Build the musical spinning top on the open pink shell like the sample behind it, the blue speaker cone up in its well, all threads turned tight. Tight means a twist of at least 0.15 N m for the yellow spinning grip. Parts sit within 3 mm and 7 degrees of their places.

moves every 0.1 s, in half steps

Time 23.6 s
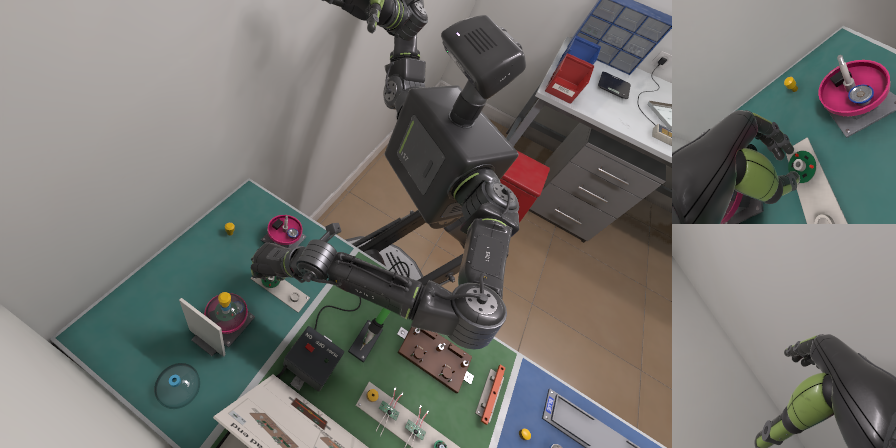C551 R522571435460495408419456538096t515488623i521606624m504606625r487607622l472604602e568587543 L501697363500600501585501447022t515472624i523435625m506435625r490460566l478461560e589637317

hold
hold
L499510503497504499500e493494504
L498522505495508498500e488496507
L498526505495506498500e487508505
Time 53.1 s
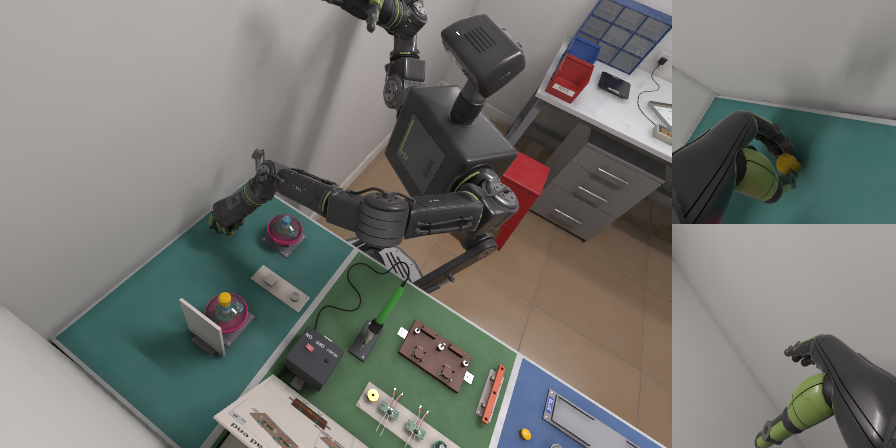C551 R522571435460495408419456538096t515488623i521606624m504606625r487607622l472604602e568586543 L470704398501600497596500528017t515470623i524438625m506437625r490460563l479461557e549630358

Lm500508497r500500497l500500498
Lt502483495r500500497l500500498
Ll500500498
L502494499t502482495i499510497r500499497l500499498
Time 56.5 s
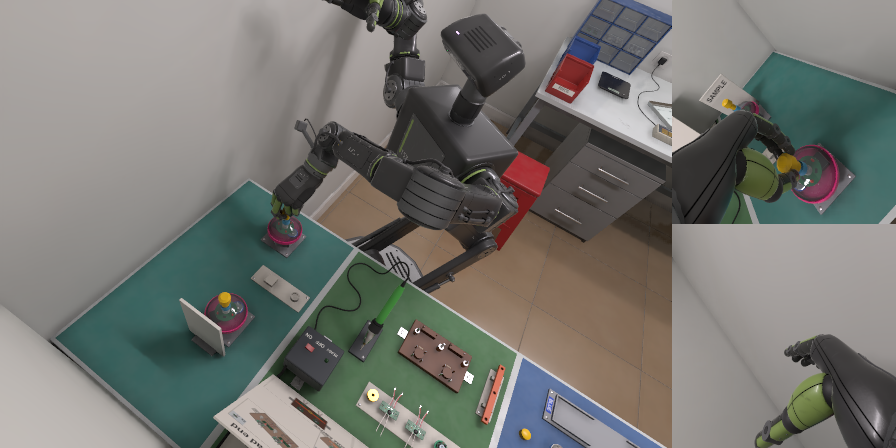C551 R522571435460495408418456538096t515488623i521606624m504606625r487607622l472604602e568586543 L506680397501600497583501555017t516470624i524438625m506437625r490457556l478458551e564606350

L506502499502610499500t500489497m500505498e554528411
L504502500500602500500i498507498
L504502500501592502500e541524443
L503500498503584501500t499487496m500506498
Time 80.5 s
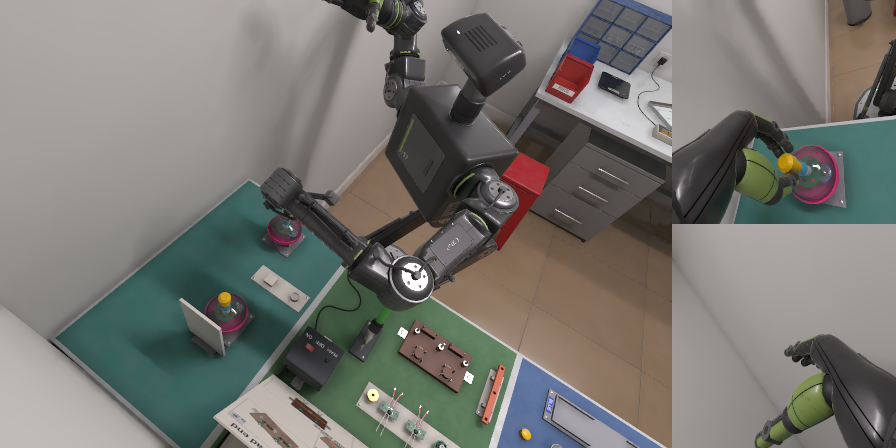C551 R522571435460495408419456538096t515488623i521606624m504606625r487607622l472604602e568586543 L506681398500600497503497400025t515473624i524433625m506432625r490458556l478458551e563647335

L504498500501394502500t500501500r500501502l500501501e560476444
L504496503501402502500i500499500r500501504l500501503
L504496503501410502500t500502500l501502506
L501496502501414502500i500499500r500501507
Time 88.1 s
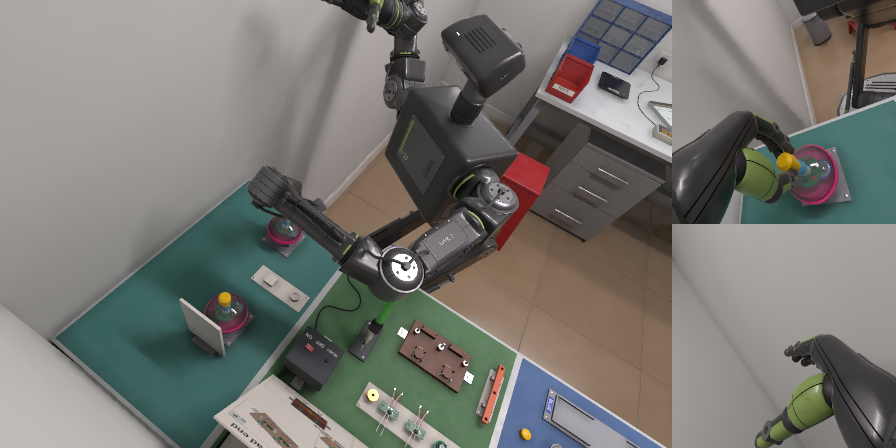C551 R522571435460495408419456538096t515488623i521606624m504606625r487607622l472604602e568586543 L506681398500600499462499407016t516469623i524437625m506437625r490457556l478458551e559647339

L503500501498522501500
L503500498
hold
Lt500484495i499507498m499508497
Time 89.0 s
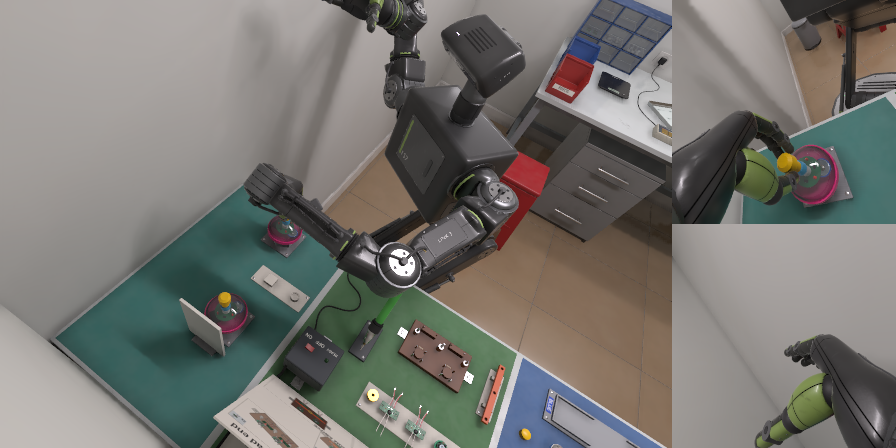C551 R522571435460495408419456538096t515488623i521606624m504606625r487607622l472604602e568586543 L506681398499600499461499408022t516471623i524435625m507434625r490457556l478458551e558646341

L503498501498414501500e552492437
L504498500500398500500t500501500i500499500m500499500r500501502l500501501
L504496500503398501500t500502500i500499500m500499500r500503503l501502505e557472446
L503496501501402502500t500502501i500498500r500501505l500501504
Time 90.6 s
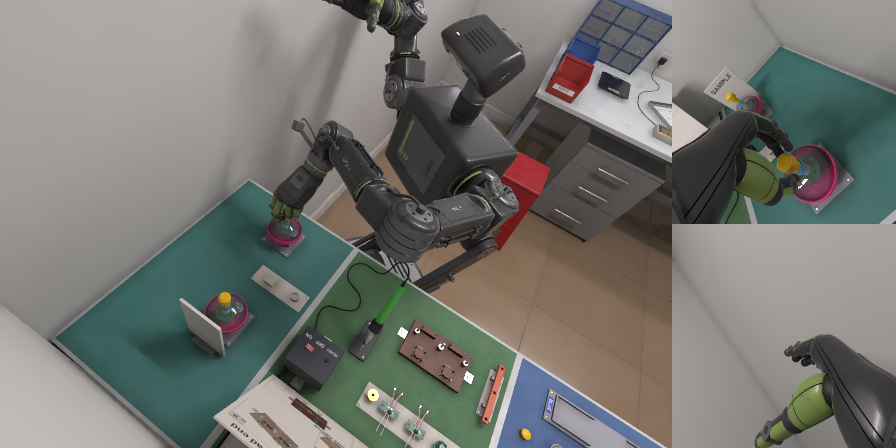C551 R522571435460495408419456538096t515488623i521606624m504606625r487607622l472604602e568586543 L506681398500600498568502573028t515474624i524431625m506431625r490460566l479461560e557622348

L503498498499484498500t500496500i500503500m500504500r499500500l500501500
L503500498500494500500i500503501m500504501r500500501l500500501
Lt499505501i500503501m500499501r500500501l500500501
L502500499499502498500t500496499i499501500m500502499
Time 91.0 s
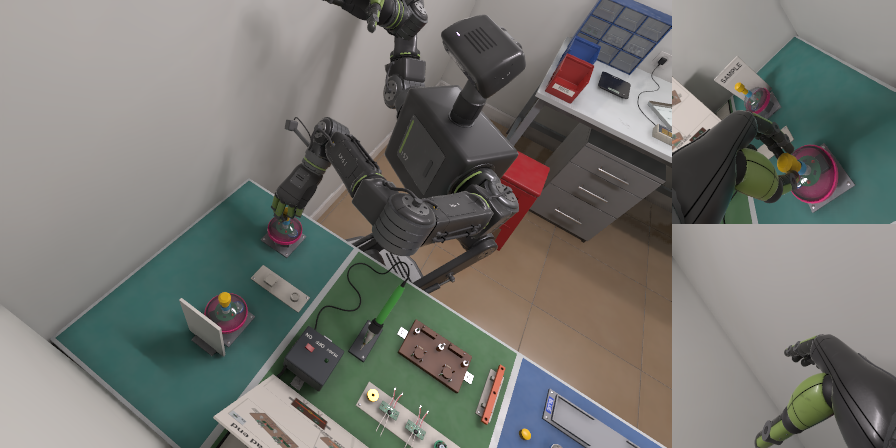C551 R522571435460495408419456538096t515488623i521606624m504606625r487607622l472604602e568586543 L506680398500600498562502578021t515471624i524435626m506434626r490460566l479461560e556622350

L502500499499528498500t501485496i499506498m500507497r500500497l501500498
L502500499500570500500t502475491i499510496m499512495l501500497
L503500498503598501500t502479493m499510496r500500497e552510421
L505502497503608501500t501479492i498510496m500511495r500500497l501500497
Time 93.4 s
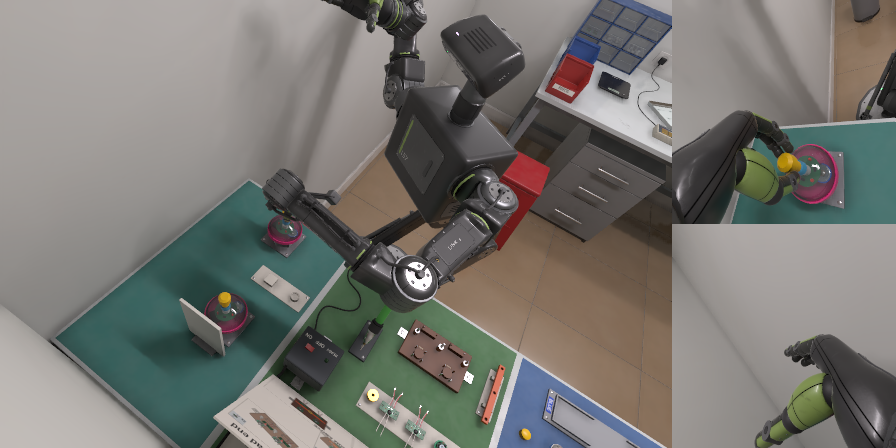C551 R522571435460495408418456538096t515488623i521606624m504606625r487607622l472604602e568587543 L506681398500600497497497400024t516472624i524434625m506432625r490459557l478459551e566645332

L503496501501402502500m500501500e553456455
L503496501501410502500t499502500i500499500m500500501r500500502l501502502
L501496502501414502500i500498500m500499500r500501504l500502505
L502498503502418499500t499503500m500499500
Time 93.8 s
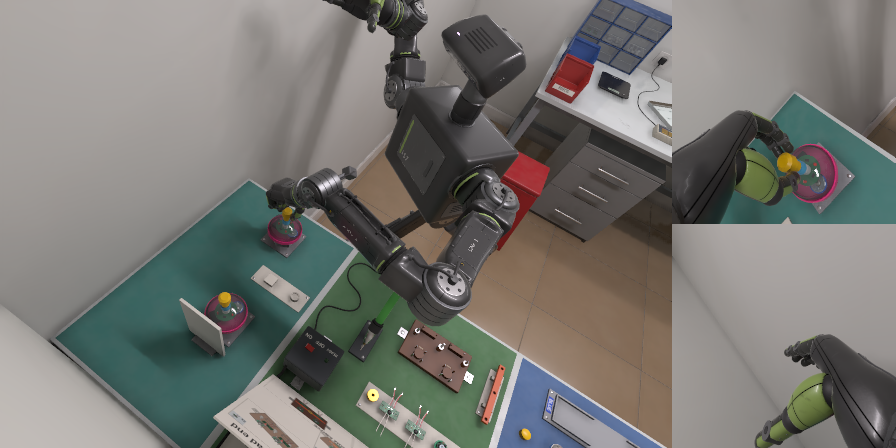C551 R522571435460495408419456538096t515488623i521606624m504606625r487607622l472604602e568586543 L506681398500600496570498428025t516473624i524433625m506432625r490459559l479460553e574636325

L501498502502418499500t499502501i500498501r500499504e497478506
L501500502500412500500r500499504l501500502
L501498502500408500500r500500504
L499498503500402500500r500501503l500500502
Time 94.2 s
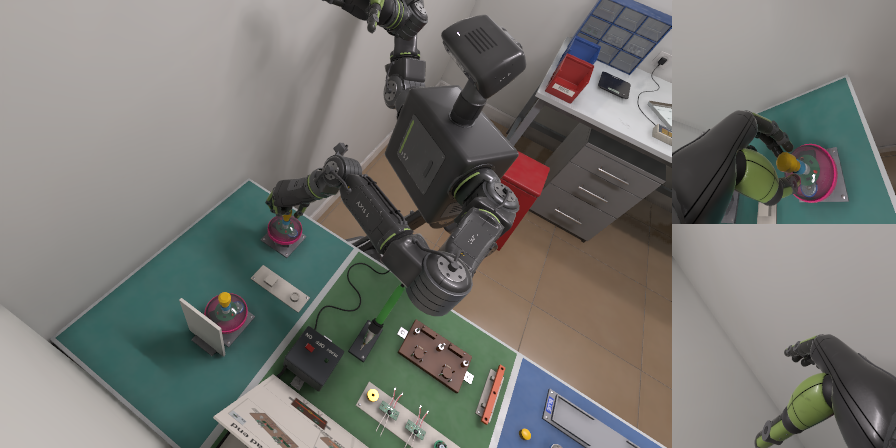C551 R522571435460495408419456538096t515488623i521606624m504606625r487607622l472604602e568586543 L506681398500600497599499486028t515475624i524431626m506432625r490459564l479461557e571631329

L498498501498396501500l500500502
L500498500497404499500t500498500i500502500l500500502
L500498500497442499500t500493498i500504499m500502499r500500499l501500500
L500498500499478498500t500495500i500506500m500504500r500500501l500500501
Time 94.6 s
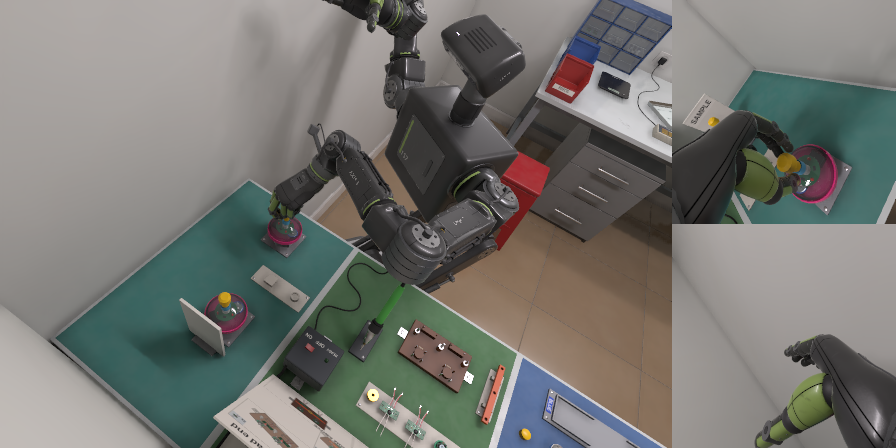C551 R522571435460495408419456538096t515488623i521606624m504606625r487607622l472604602e568586543 L506681398500600497589501546025t515473624i524433625m506432625r490460565l479461559e561627340

L503500496500492500500t500496500i500505500l500500501
L503500496500496500500t500503501i500504500m500503501r500500501
L502500499499500498500t501493498i499503499m500502499r500500499
L502500499499516498500t502479493i498509497m500508497r500500497l501500497
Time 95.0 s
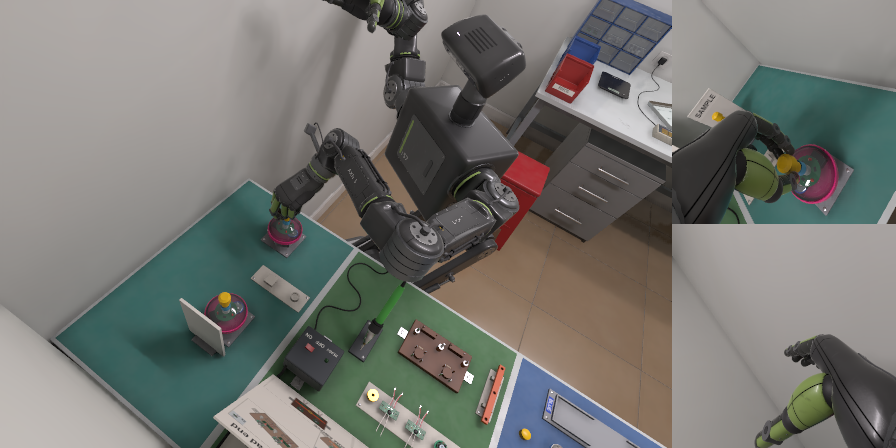C551 R522571435460495408419456538096t515488623i521606624m504606625r487607622l472604602e568586543 L506681398500600497587501550020t515471624i524438625m506435625r490460566l478461560e560627341

L503500501500554500500t504467486i498514495m500513494
L503500498502588499500i498515494m499514493r500500497e550518438
L505502497502602499500t503469486i498517493m499516493r500500497l501500497
L505502497503600501500r500500497e552524446
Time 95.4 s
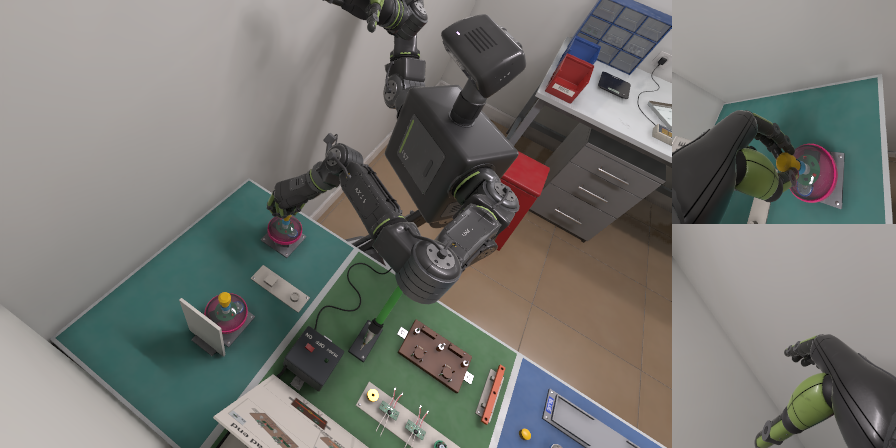C551 R522571435460495408419456538096t515488623i521606624m504606625r487607622l472604602e568586543 L506681398501600496600499497015t517467623i524438625m505436624r490460562l479461556e569631331

L502502499503594501500i497517494r500500497e542512461
L501502497503586501500t502470486r500500497l500500498
L501500497500584500500
L499500498500582500500t500470487r500499498l500500498
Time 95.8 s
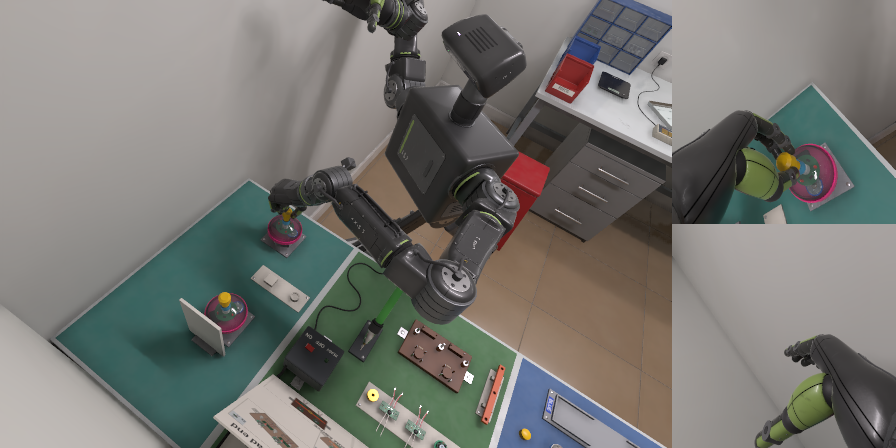C551 R522571435460495408419456538096t515488623i521606624m504606625r487607622l472604602e568586543 L506682398500600496576498435015t518467623i524438625m505436624r491460559l479461553e575635325

L500500500502572499500e483554507
L503500501503542501500t498471487i497517494m501513494r499499498l500499499
Lt497472488i497516494m501512495r499499499l500499499
Lt496473488
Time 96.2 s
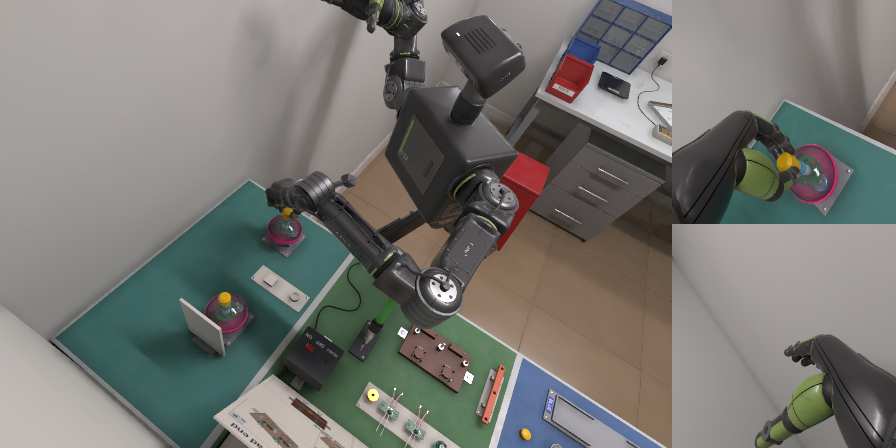C551 R522571435460495408418456538096t515488623i521606624m504606625r487607622l472604602e568587543 L506682398499600498550498413015t519467623i524438625m506437624r490459557l479460552e573642326

Lt496473489i498515494m500512495r500498499l500499499
L501502502499510498500t495474489m500511495
L502502499499538498500i498514495l500499499
L502502499500564500500
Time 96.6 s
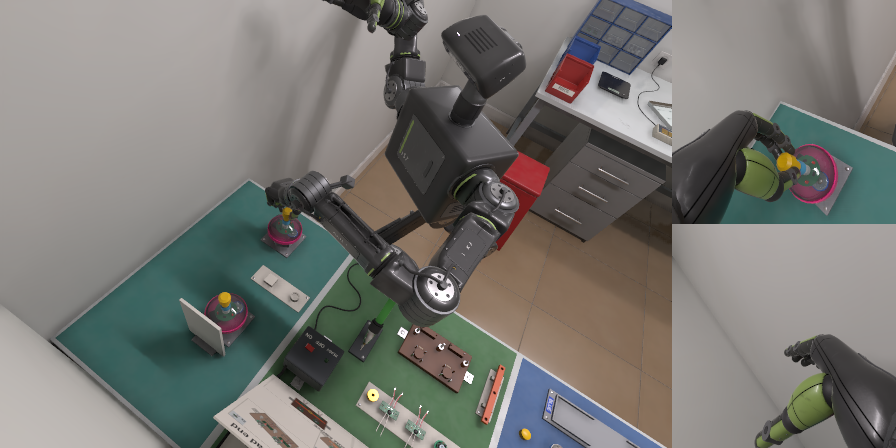C551 R522571435460495408419456538096t515488623i521606624m504606625r487607622l472604602e568587543 L506682398500600497545498411015t519467624i524438625m506437624r490458556l478459551e571643327

L500502500500576500500
L502500499500568500500t494473489i497515495m500512495
L503500501500542500500
hold
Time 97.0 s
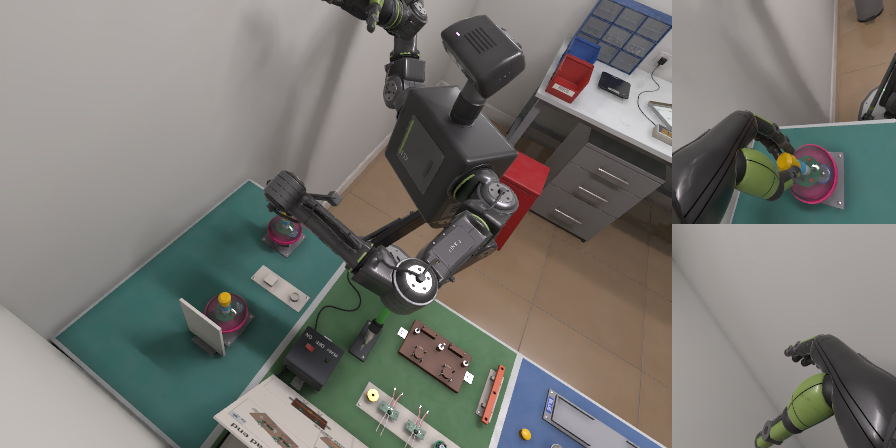C551 R522571435460495408419456538096t515488623i521606624m504606625r487607622l472604602e568587543 L506681398499600498497498400014t521467623i523437625m505437624r490457556l478458551e564647333

Lt491474488i498516494
hold
L502500499500508500500t490475489i498515494m501511495
L500500500500528500500
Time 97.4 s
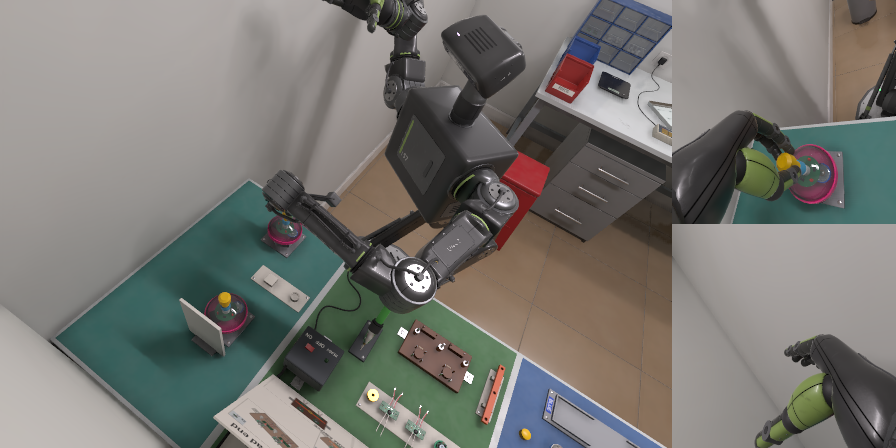C551 R522571435460495408419456538096t515488623i521606624m504606625r487607622l472604602e568587543 L506681398499600498494498400014t521466623i524438625m505437624r490457556l478458551e564647334

L501500502500540500500t489474489m501512495e476494527
L503500501500528500500t488473488i498516495
hold
hold
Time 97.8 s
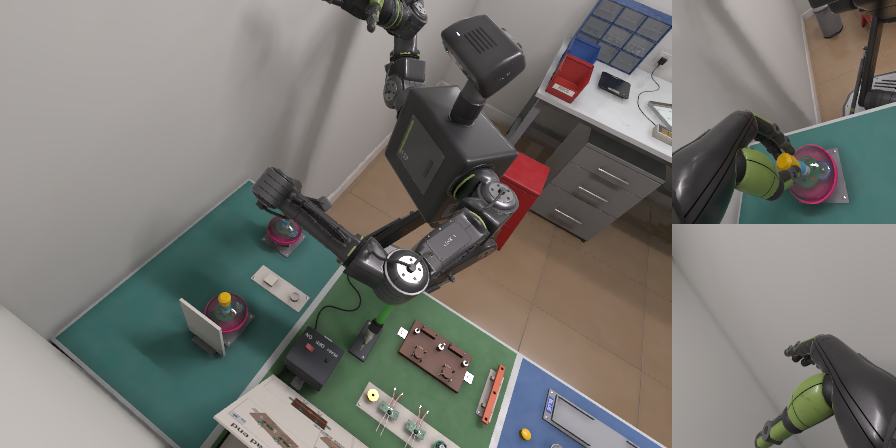C551 R522571435460495408419456538096t515488623i521606624m504606625r487607622l472604602e568586543 L506681398499600499476498403013t521466623i524438625m505437624r490457556l478458551e561646337

Lt487474488i498514495
L500500500500512500500t487476489i498513495m501511495
L500502500500544500500t487477490i498512496m501510496
L500500500500562500500
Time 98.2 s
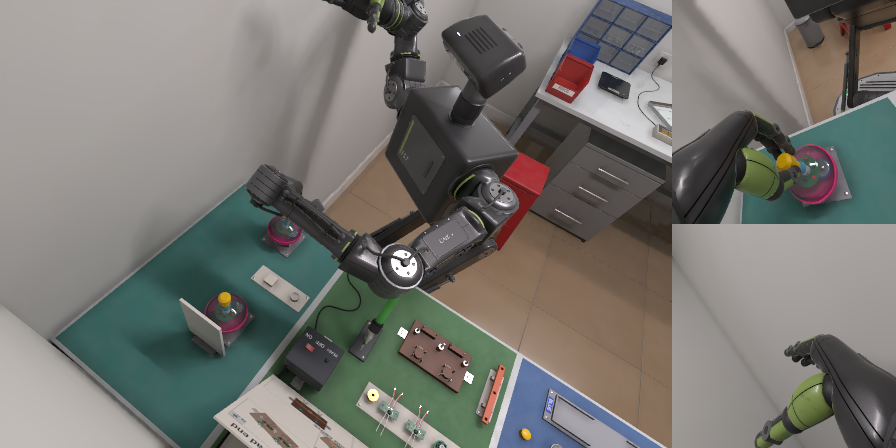C551 R522571435460495408419456538096t515488623i521606624m504606625r487607622l472604602e568586543 L506681398499600499457499410013t521466623i524439625m505437624r490457556l478458551e558646340

L501500502500542500500t487478490
hold
Li498511496m502509496
hold
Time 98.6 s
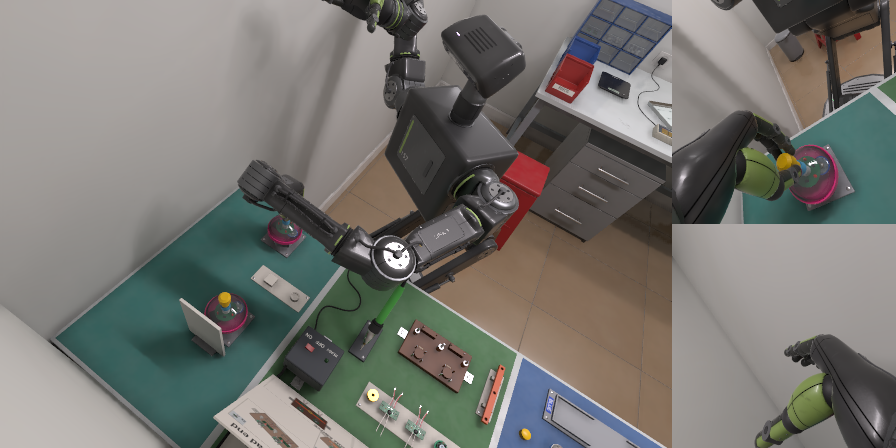C551 R522571435460495408419456538096t515488623i521606624m504606625r487607622l472604602e568586543 L506681398499600499448499415013t522466623i524438625m505438624r490457556l478458551e555646344

Lt494486495i499508497m501506497
L502500499t497497499i500502499m500502499
L502500499498504501500t499501500i500498500m499498500
Lt498503500i500496500m499496500
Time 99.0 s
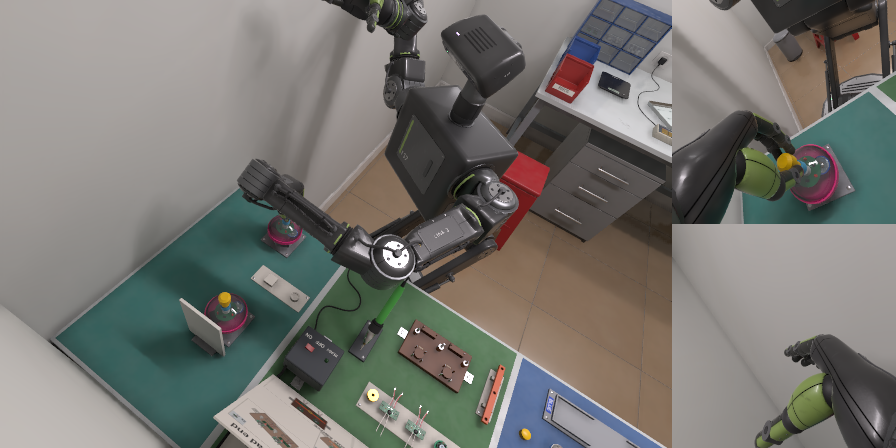C551 R522571435460495408419456538096t515488623i521606624m504606625r487607622l472604602e568586543 L506681398499600499447498415015t524468623i525437625m505437624r490457556l478458551e555646345

Lt497507500i500492500m500493500r500500501l500500501
Lt494519501i499484500m500482501r500501502l500501504
Lt493519501m501486501r500502506l501503504
Lt495511500i499492500m501492500r500501504l500501504
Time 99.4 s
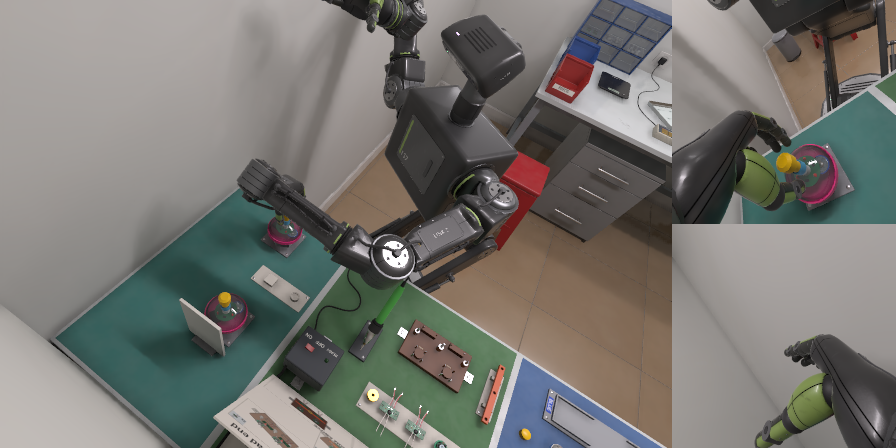C551 R522571435460495408419456538096t515488623i521606624m504606625r487607622l472604602e568586543 L506681398499600499446498416050t517486624i524421625m505420625r490459560l478461554e555646345

Lm501499500l500500502
Lt499499500r500500502l500500502
hold
L502496499r500500502l501500502
Lr500500502
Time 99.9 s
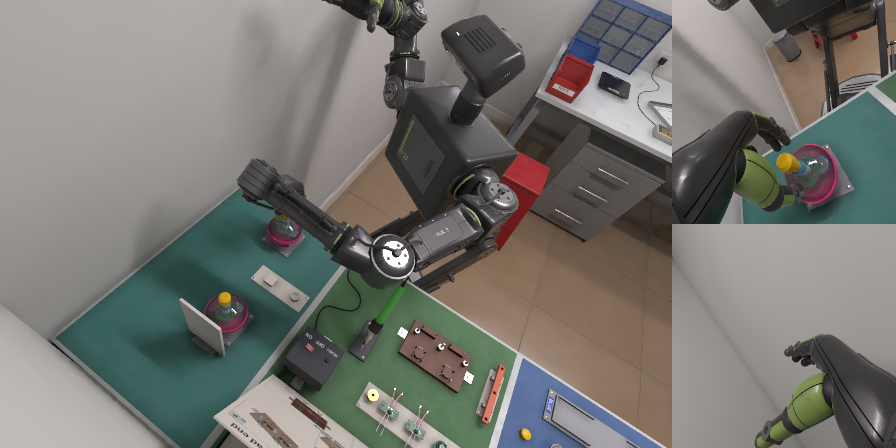C551 R522571435460495408419456538096t515488623i521606624m504606625r487607622l472604602e568586543 L506681398499600499446498416050t516486624i524421625m506420625r490459563l478460557e555646345

L502496499r500500502l500500502
L502490499r500500502
L502476499l500500501
L504456500r500501501l501500501
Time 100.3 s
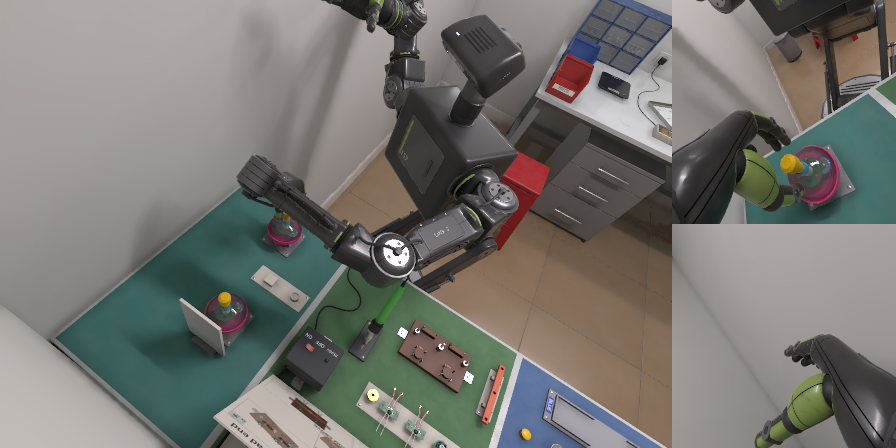C551 R522571435460495408419456538096t515488623i521606624m504606625r487607622l472604602e568586543 L506678398499600499446498416050t516486624i524421625m506420625r490459565l478461559e555645345

L511434499e502464499
L524422498502500499500e509458491
L550422495
L578434493
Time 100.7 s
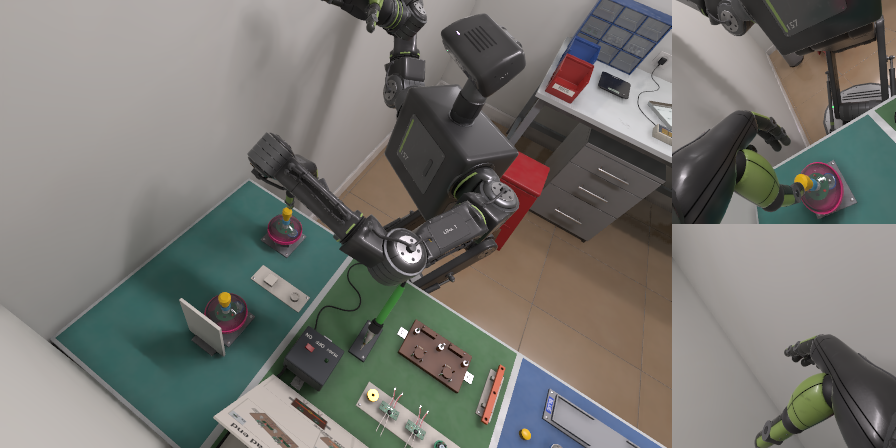C551 R522571435460495408419456538096t515488623i521606624m504606625r487607622l472604602e568586543 L511664397499600499446499416050t516486624i524421625m506420625r490460566l479461560e557637342

L597448490
L602466489e550494442
L592478493e548496451
L571488495501500497500e536496466
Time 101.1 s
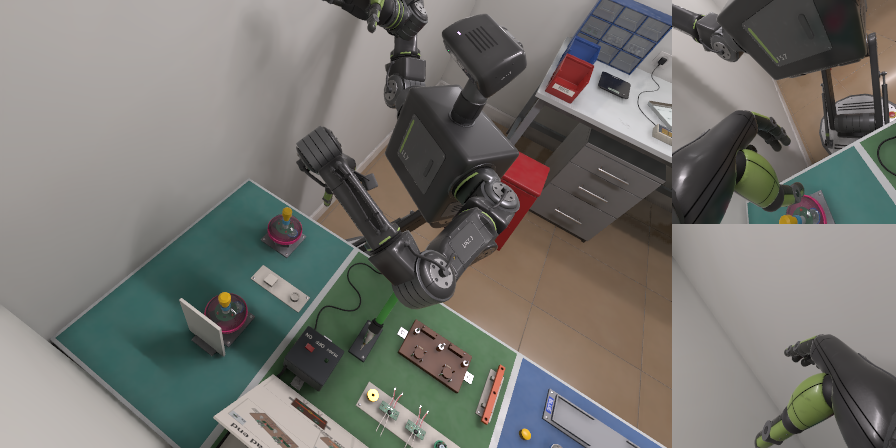C551 R522571435460495408419456538096t515488623i521606624m504606625r487607622l472604602e568586543 L533656396498600498446498416050t516486624i524421625m506420625r490460566l479461560e567635331

L537496498
L511498499
hold
hold
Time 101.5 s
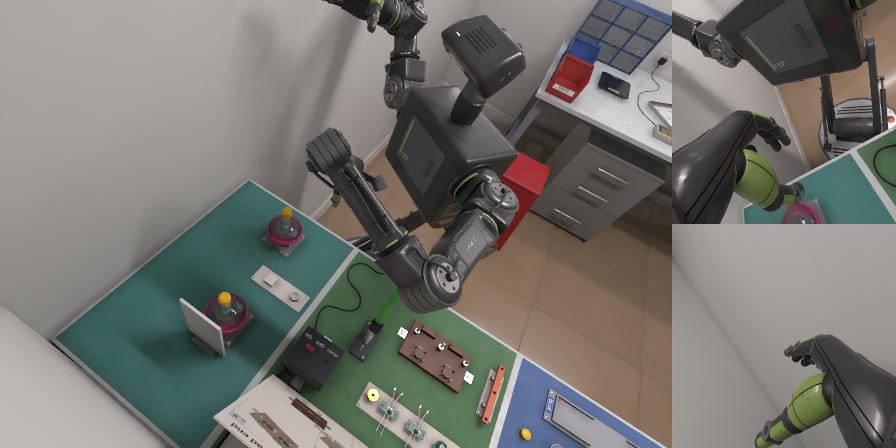C551 R522571435460495408419456538096t515488623i521606624m504606625r487607622l472604602e568587543 L536656395499600499446498416050t516486624i524421625m506420625r490460566l479461560e570635329

hold
hold
hold
hold
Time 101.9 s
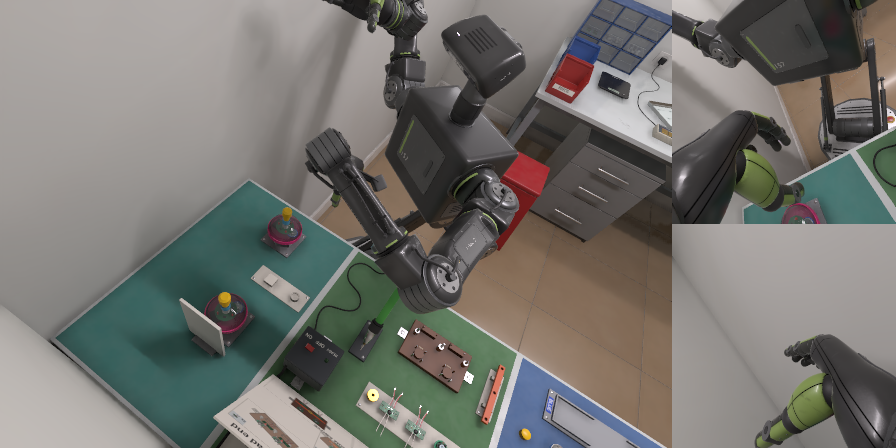C551 R522571435460495408419456538096t515488623i521606624m504606625r487607622l472604602e568587543 L536656395499600499446499416050t516486624i524421625m506420625r490460566l479461560e570635329

hold
hold
hold
hold
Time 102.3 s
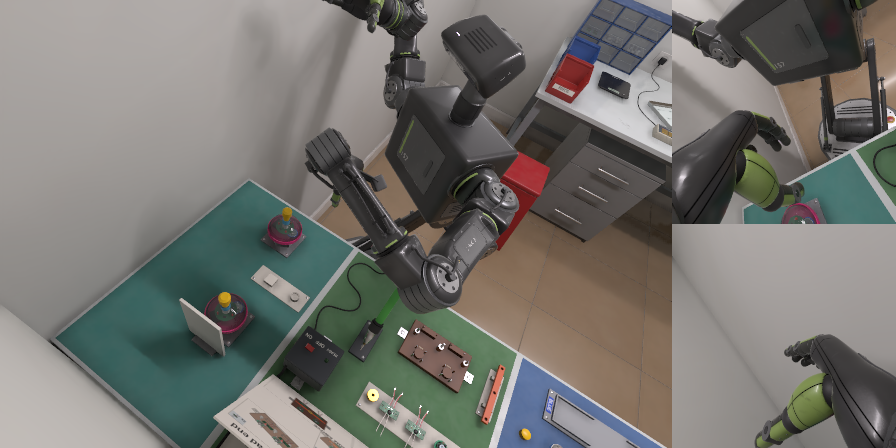C551 R522571435460495408419456538096t515488623i521606624m504606625r487607622l472604602e568587543 L536656395499600499446499416050t516486624i524421625m506420625r490460566l479461560e570635329

done
